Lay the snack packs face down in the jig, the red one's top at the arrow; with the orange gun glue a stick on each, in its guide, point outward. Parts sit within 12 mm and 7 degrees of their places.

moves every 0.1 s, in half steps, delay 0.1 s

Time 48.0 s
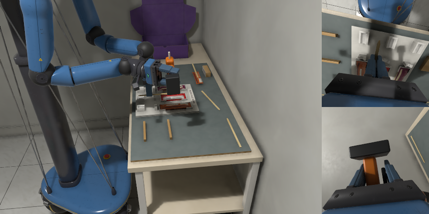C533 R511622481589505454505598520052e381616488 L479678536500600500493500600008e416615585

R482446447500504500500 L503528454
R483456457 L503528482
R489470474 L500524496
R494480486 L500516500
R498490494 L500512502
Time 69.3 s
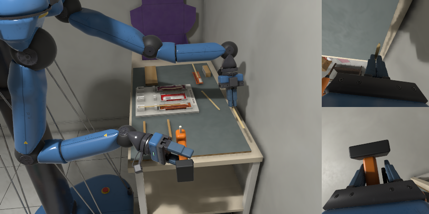C533 R518652402588505453505598520052e386654422 L570668496508591460600495508008e486609526

hold
B500502500
B500508500
B499518500
B499528500
B499536500
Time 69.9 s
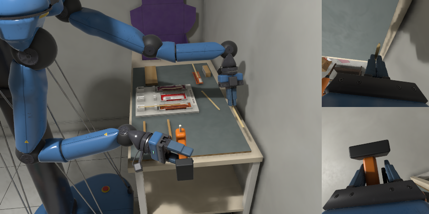C533 R517652406588506454505598521052e385654429 L569668500508592461600495507008e485609532

B499543500
B498549499
B498554499
B498558499
B498561500
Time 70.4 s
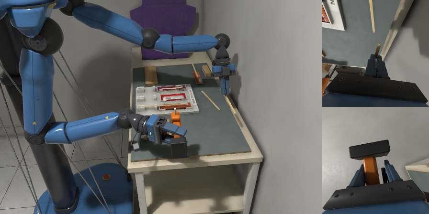C533 R514652432588505453505598521052e382654456 L566668527508591460600495507008e482609560

B497561500
B497560500
B498559499
B499555499
B498550500
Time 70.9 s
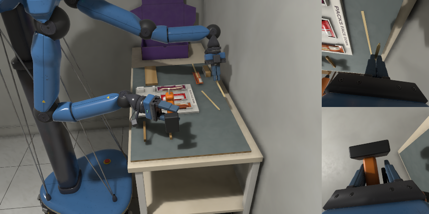C533 R509652466588505453505598520052e378654489 L562668560508591460600495507008e478609593

B498544500
B499538500
B499530500
B499521500
B499512500
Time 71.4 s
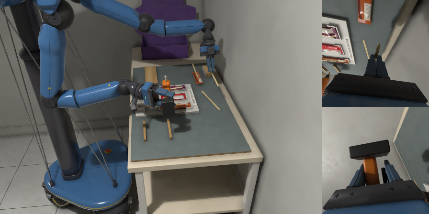C533 R507652488588505453505598520052e376654508 L560668582508591460600495507008e476609612

hold
hold
hold
hold
hold
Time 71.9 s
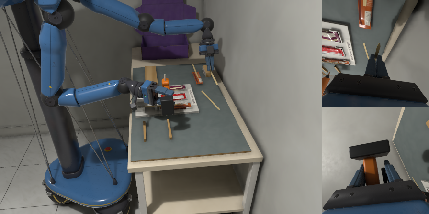C533 R507652488588505453505598521052e376654509 L560668582508591460600495507008e476609612

hold
hold
hold
hold
R500498510 L496500502500498500500
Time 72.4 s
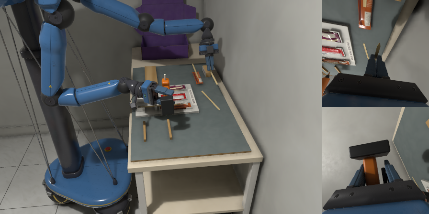C533 R507652489588505453505598520052e376654509 L560668583508591460600495507008e476609613

R497496524 L492500504500496500500
R497494546500498500500 L484500507500490500500
R498492566500496500500 L474502509500486500500
R497490586500494500500 L464504513498480500500
R497490600500494500500 L453504517498474502500
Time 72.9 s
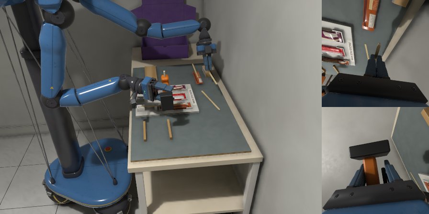C533 R506651500589505454504598520052e379655503 L555668584511591461599495516008e468622614

R497490606500494500500 L443506520500468502500
R497490606 L437506522500462500500
R497492606500496500500 L427506526498458500500
R497494606500494500500 L419506529498454502500
R497502602500494500500 L413506533498450502500
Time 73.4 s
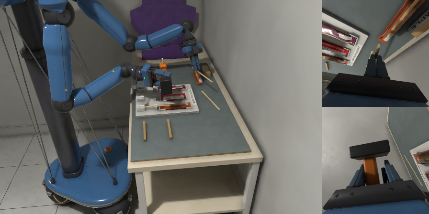C533 R505649529591506458504598521052e394658503 L538670591524591466587496549008e446643616

R497512596500494500500 L409506535498448502500
R498526576 L407508537498446502500
R498536552500498500500 L407508537498446502500
R499532528500498500500 L405508535498446502500
R500520512 L405508535498446502500
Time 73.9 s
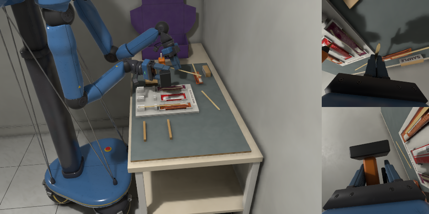C533 R505655550592505461503598521052e402659510 L513672601537591480552498586008e417656618

R500510504 L405510537500446502500
L405510537500446502500
L407508537498448502500
L409508535498454502500
L421508530500470502500
